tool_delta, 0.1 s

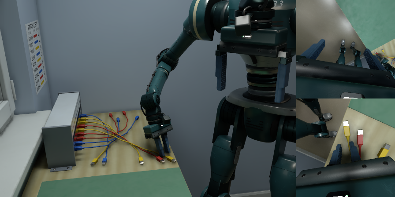R 43 597 1064, 24 94 -25, -72 0 -69, 23. L 191 188 573, 0 100 0, -73 0 68, 110. Base. Camera 615, -1 33 94, 100 4 0

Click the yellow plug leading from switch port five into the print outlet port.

R515505481500500500500 B500500500
